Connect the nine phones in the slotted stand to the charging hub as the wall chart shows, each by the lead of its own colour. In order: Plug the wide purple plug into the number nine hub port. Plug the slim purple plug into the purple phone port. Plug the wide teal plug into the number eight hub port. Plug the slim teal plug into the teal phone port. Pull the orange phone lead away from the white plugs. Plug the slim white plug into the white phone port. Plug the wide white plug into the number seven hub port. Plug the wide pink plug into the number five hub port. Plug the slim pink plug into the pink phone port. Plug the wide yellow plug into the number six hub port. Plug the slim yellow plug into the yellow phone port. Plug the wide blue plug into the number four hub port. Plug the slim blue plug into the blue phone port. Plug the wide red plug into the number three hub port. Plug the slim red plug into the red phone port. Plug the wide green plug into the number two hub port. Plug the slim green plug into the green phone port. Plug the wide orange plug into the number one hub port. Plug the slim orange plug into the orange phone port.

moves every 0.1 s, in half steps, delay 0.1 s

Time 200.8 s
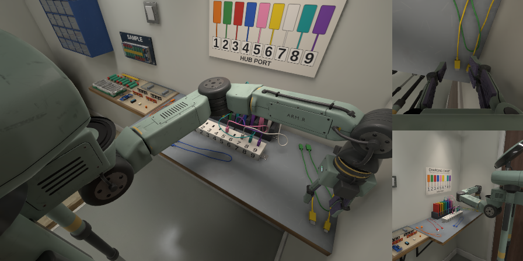C541 R577618308500600500591500458050e511572369

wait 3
R498516500500500500473
R498532498
R498538498
R498536498e499516504
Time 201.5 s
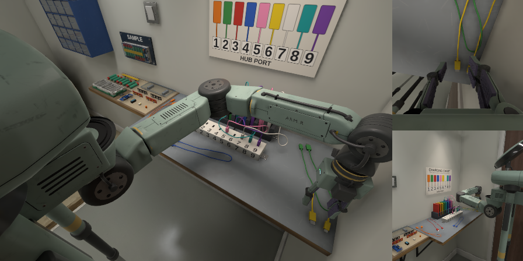C541 R577622308500600500591500458046e511574369

R500532500e500512502
R500524500e497508504
R498514500
R500506500
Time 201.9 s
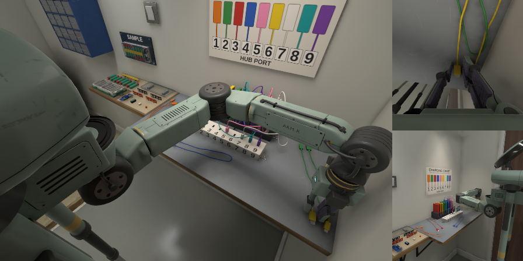C541 R576629308500600500591500458023e511577370

hold
R500500500500500500491
hold
hold
hold
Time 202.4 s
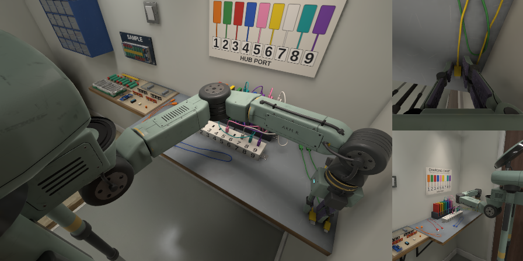C541 R576629308500600500591500458019e511577370

hold
hold
R500482500500494500497
R500464500502484500500
R495454507506466499500
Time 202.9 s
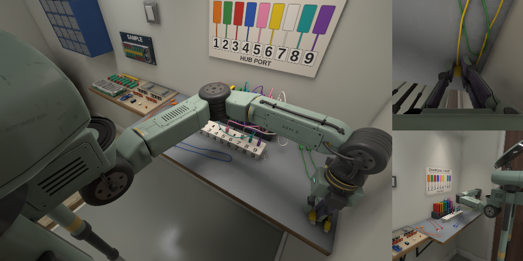C541 R576628308500600500592500460016e511577370

R486452516510448499500e492456501
R472456530512432498500
R457462544514424500500e470440518
R452468552514422502500e464434519
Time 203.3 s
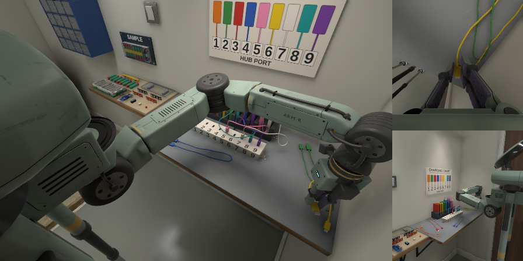C541 R573618311500600507600500495016e509569370

R450468555513420504500e462442519
R448470555511418507500e462456519
R448470555511420509500e464466519
R448470555507418509500e459470523
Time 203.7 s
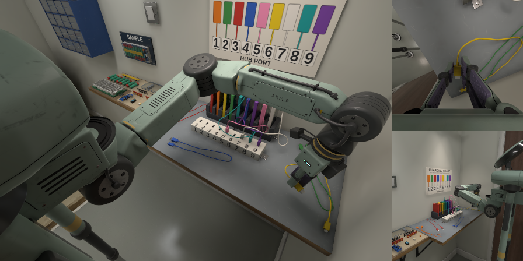C541 R561610324490599514581500558016e499555376

R448468553505418507500e451470526
R448470553503418508500e445472527
R448470553503420510500e445486531
R448468555503420510500e442492534
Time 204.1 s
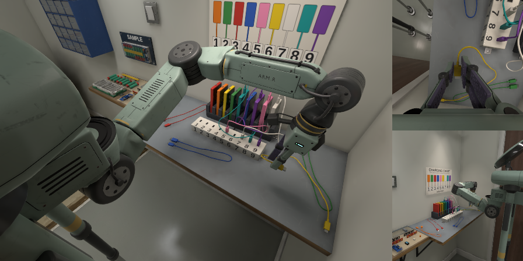C541 R551605334479597509540500592015e490550381

R450472553502420512500e439488530
R456482548498420516500e442486523
R465496541496422519500e454492518
R481524529494424519500e466510518
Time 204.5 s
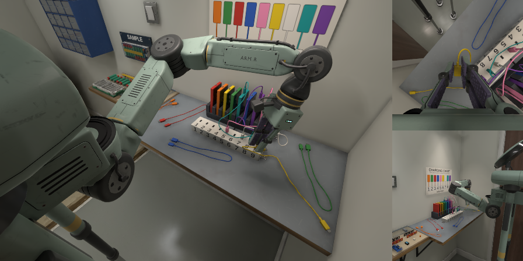C541 R541599345470595494482500598015e478548387

R498550518490428517500e478526521
R505560511488434518500e485536522
R509560511490442513500e484536520
R509558511491460509500e492534515
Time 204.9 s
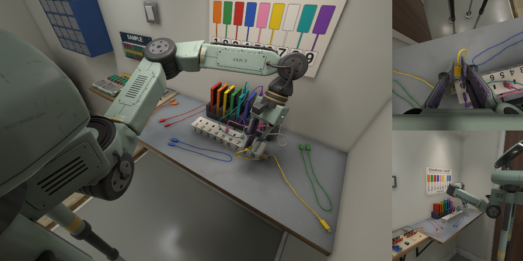C541 R539607350467589470434500575015e472552391

R512554515495478505500
R512538515498492500500
R510526515
R510504513
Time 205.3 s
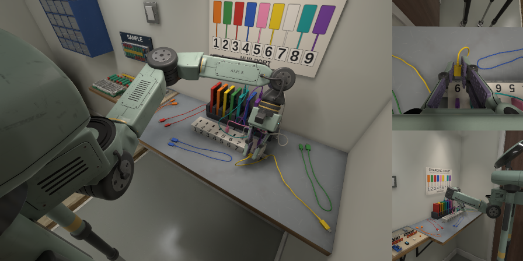C541 R541618353469586460420500560015e471559394

R510490513500500500500
R512482515
R512482517
R512486517
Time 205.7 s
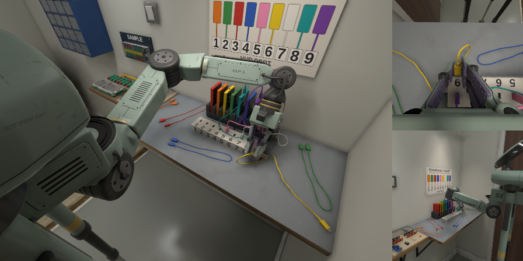C541 R543618356470586459420500560016e473559393

R512488517
hold
R502498504500500500490
hold
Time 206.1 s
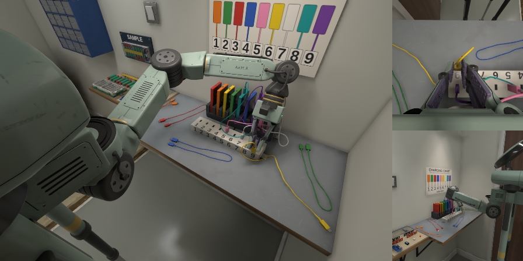C541 R546615359470586459420500560016e474559393

hold
hold
hold
hold
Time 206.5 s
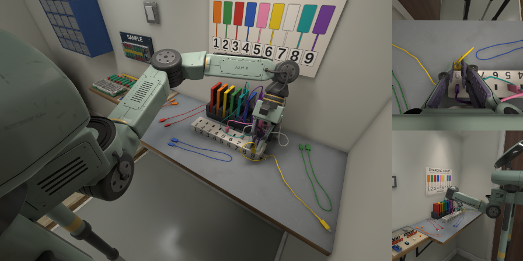C541 R546615359469586459420500560015e474559393

R500482500500496500500
R500464500500488500500e488476498
R500454498498470500500e474472501
R500454500494452503500e459490511
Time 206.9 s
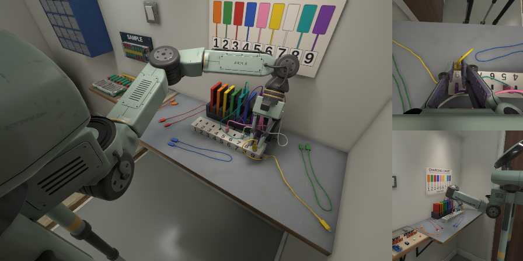C541 R546610359472586457416500554015e473557393

R497456508492438503500e439516524
R492460519490426503500e417528531
R482470533488422502500e395528529
R474482546488420500500e380530523
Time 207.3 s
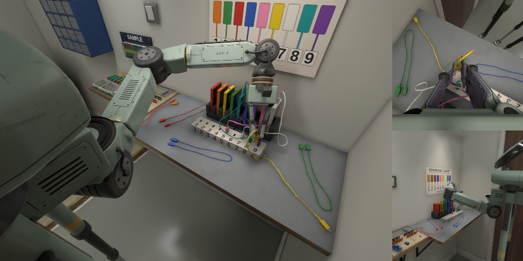C541 R545601361495583445400500508015e460558397

R471488554488420498500
R471490556490422497500
R471490554491424495500
R474494550493432495500e388482476
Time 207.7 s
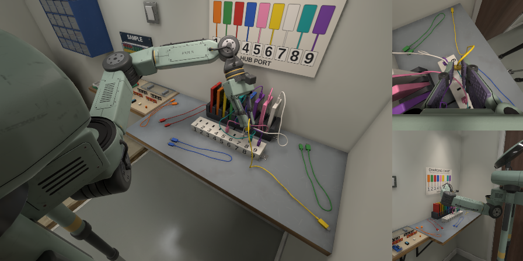C541 R538598373530578446413500451015e434561399

R479506541493446495500
R484524532496456497500
R488544520498472498500
R493554509500486500500
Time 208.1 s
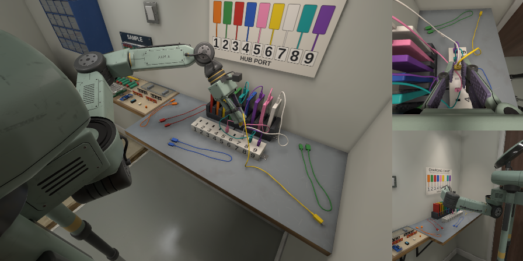C541 R534601381551575459437500422015e414559395

R498548502
R500532502e498508502
R500516500500500500500
hold
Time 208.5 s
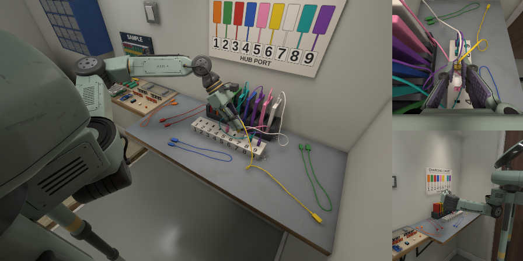C541 R534610381553575460440499420015e412563395

hold
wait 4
R498502502
R495502505
R491504507
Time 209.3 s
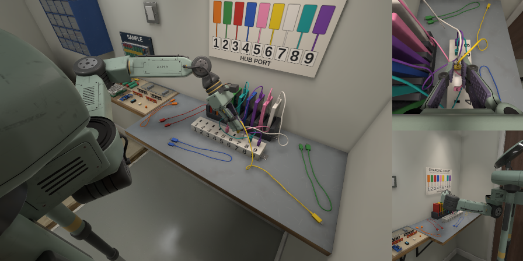C541 R534611381553575460440499420015e412563395

R491504507
R491506507
R493506507
R495506505
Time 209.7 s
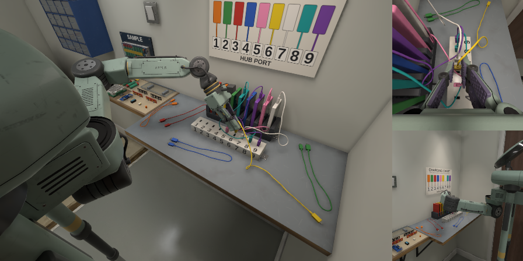C541 R532612383553575460440499420015e410564394

R494508503
R496510502
R498510502
R500510502
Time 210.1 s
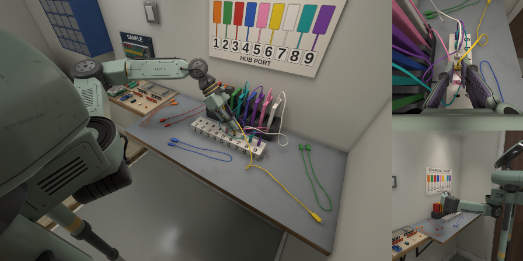C541 R531613384553575460440499420015e409565394

R500510500
R500510500
R500512500
R500516500
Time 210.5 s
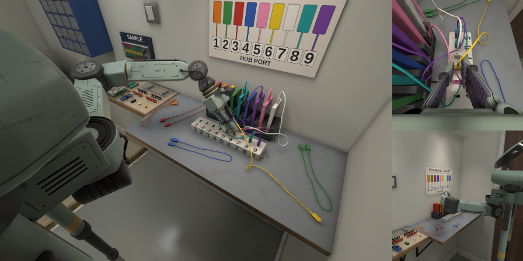C541 R531615384553575460441500420015e409566394

R502518500
R502520500
R502520500e504500501
Re502496500
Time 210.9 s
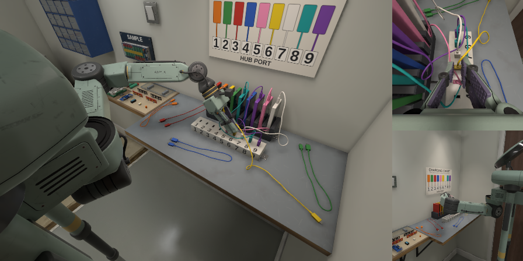C541 R531616384554574460440500420015e409567395

R500512500
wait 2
R500506500
R500502500500500502510
R500500500500500502509
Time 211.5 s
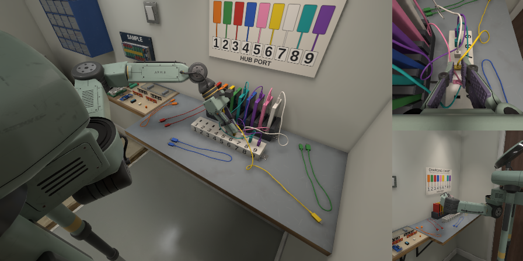C541 R531617384553574460441500420015e409567394

hold
hold
R498498502
R485486512
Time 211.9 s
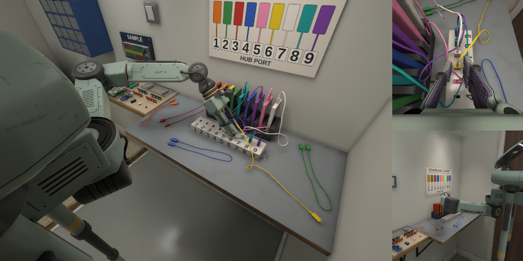C541 R531616384553575460441499420024e409566394

R471472522502500500500
R465460525505500505500
R467452524510502513500
R474444517515506520500
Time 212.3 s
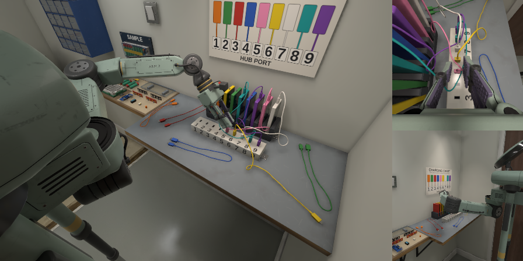C541 R524610388551577462441500420024e405564392

R483444508519510526500e534444498
R501446490517526520500e554474513
R517454472512546513500e572508529
R528464452509564509500e593514533
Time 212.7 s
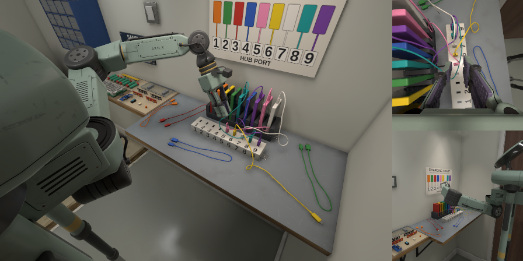C541 R522598388534588467430500429024e411554392

R537474439511576507500e610504528
R544486430513582506500e619496519
R547500427513584504500e622496511
R549512425512584502500e621502503
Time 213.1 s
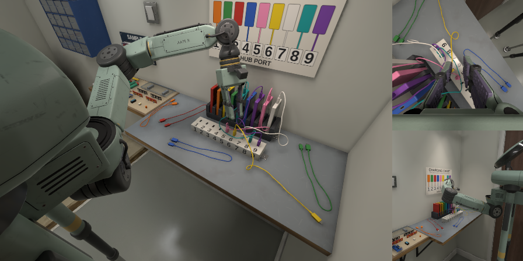C541 R530593375509592462403500477024e433556398

R547518426512582500500e616506495
R549522423512584497500e611494484
R549524425511582495500e606492477
R551524425511582495500e601502473
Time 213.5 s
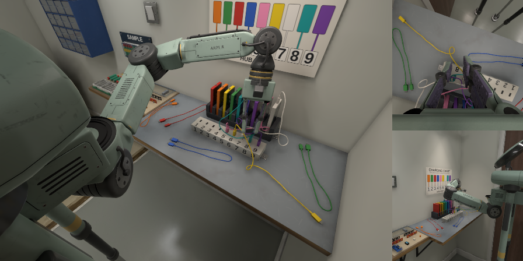C541 R541597359488595472408500539024e458555396

R549522425509580493500e597510470
R551524423507582491500e594512464
R551524425507582489500e588512461
R553524425506584487500e583514457
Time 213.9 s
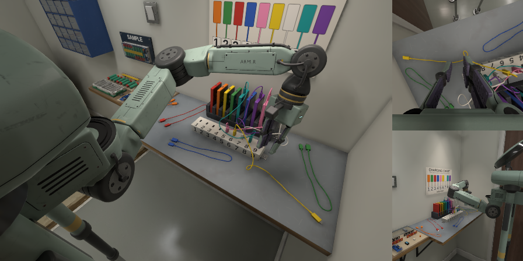C541 R551602343481597488447500585024e480557389

R553522423504582487526e575516456
R551522423500582486500e567518457
R553524423498584486500e561516456
R553524425498582486500
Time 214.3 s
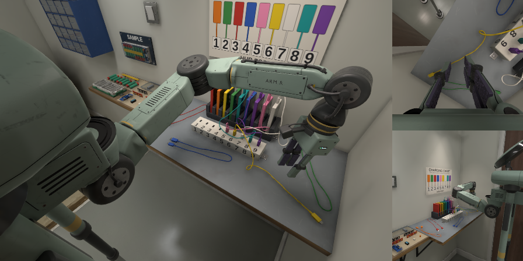C541 R562607326487599500506500600032e497560380

R549522427496578486500
R544522434495572489500
R538524447495564491500e531520472
R527526462495554493500e518518484
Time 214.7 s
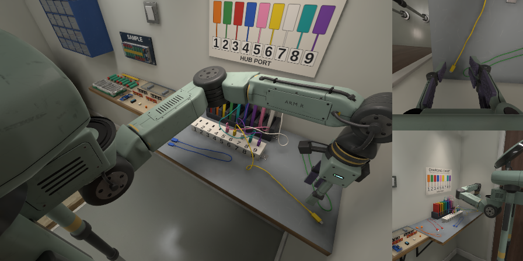C541 R573612311496600503559500581050e508565370

R517526476493544495500e509520495
R509524489496530497500
R503518494498520496500
R502510498498510498500
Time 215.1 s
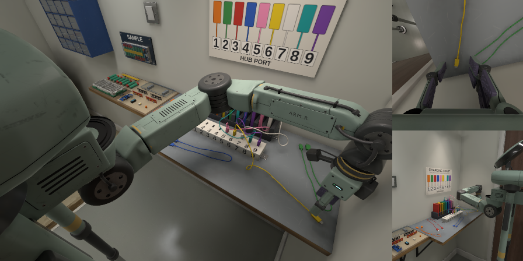C541 R576617307499600501580500560050e511569368

hold
hold
hold
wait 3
R498516500500506500468
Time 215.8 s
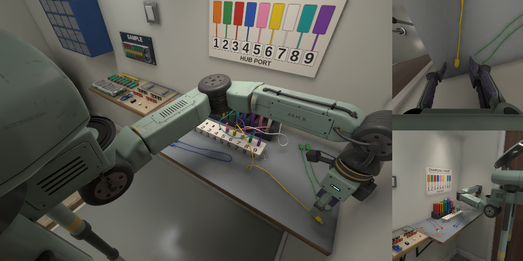C541 R576618307500600500582500558050e511570368

R498534500500512500500
R498542500500514500500
R500538500500510500500
R498534500500506500500
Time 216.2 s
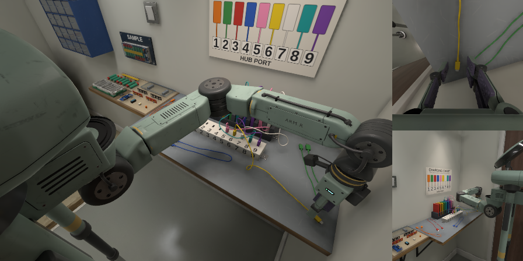C541 R576624307500600500585500552036e511573369

R498528500500504498500
R500516500
R500506500500500500500
hold
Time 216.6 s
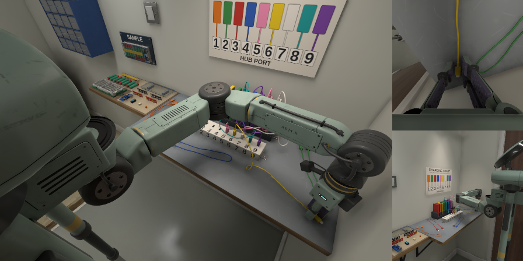C541 R576630307501600500587500549018e511577370

hold
R500500500500500500491
hold
hold
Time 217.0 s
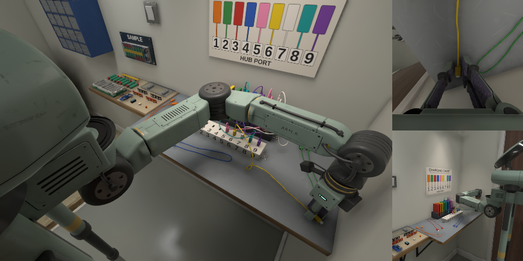C541 R576630307500600500587500549017e511577370

hold
hold
hold
R500482500502494500500e501482496
R498466502502484502500e499472496
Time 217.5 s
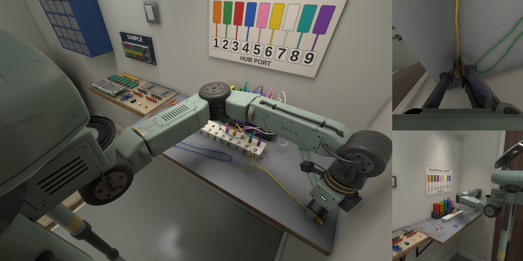C541 R576629307500600500587500550012e511577370

R493456507504464503500e498466496
R488456516507442505500e496468499
R485460528507428507500e494470501
R485466540505422511500e487472508
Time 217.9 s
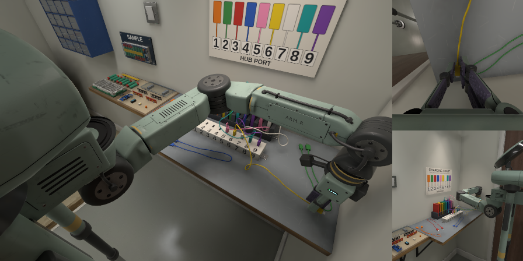C541 R574620309497600503566500575012e511570369

R486470548505418511500e485474510
R486470550503416512500e482478514
R486472548502418512500e478484519
R486472550500416514500e474486521
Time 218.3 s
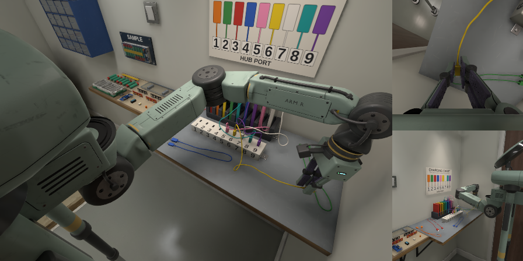C541 R571614319487599501511500599012e507565371

R486472550498416514500e473488524
R486472550496416513500e467488528
R488474548495418511500e462490531
R488472550493416511500e454490534
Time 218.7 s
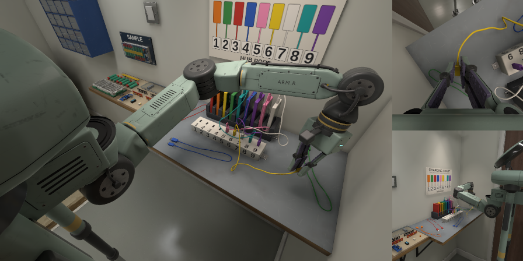C541 R568608330481597488451501587012e501562377

R486472550491418509500e448490537
R486472552489416507500e441488540
R486472552489416505500e431488541
R486474550489418505500e424490540
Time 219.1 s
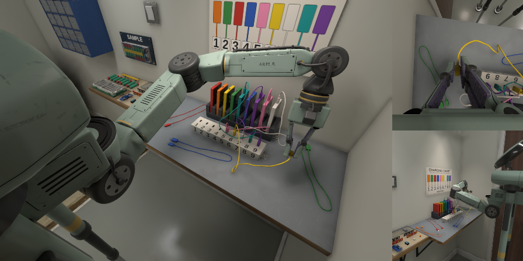C541 R565602341487595471409501542012e490560385

R486482546488416503500e418492539
R487496540488416500500e412496537
R489520528488418498500e410502534
R492542519487416496500e409500528
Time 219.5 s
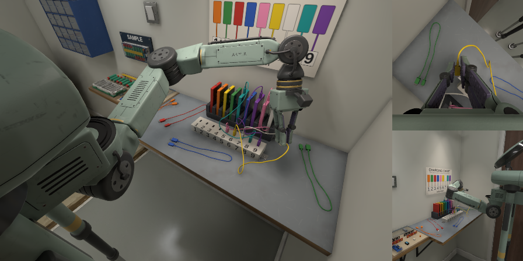C541 R562599350508592461402501481012e473558393

R493554511487420496500e414500521
R491554509489426493500e423496514
R489556509491438493500e434490506
R487552510495456495500e454490502
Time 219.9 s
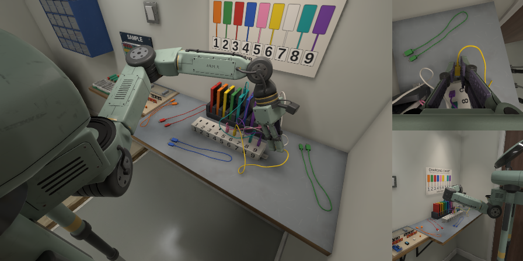C541 R560612353536587467431500427012e451556398

R487546512498476498500e470500504
R487538512500490498500
R485522510
R485502510500500500500
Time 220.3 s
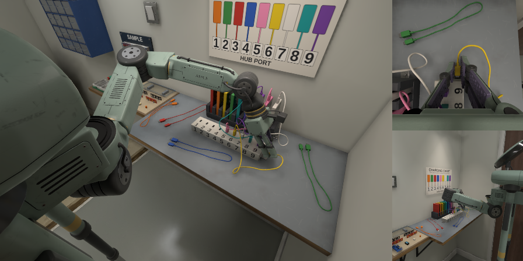C541 R557620355541586470441500420012e446557398

R485488510
R485484512
R481486512
R483488512
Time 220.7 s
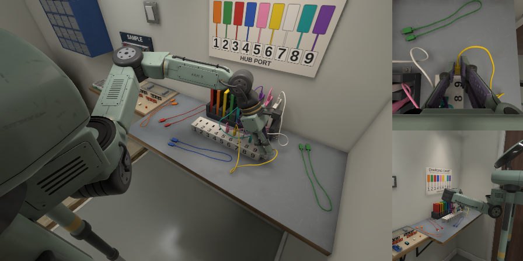C541 R555617357541586470440500420012e443557399

R489494509
R497498504500500502490
hold
hold
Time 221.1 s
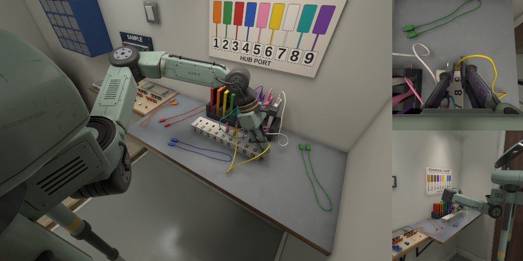C541 R553616358540586470440500420012e441557399

hold
hold
hold
R500474500
R498446502
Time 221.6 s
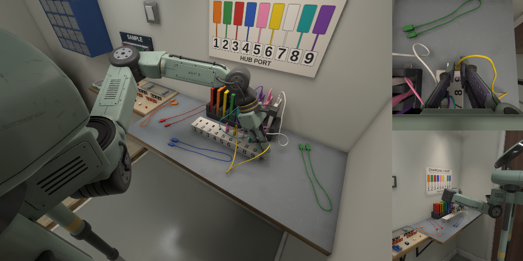C541 R553615358540586470440500420011e441557398

R487418512500500498500e477476491
R473406524498500496500e458478489
R455406544495500495500e442490491
R441410560495502495500e433500492
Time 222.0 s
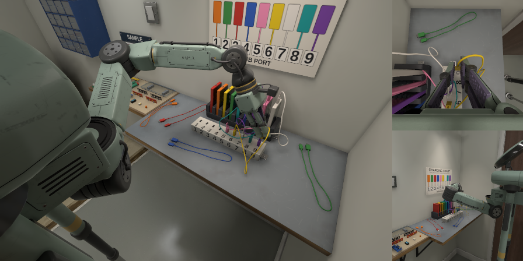C541 R549598362542586470441501419011e436553397

R434416569496502497500e434506492
R437422575496500497500e444506491
R446426585496500497500e459508493
R458432596496500497500e479506497
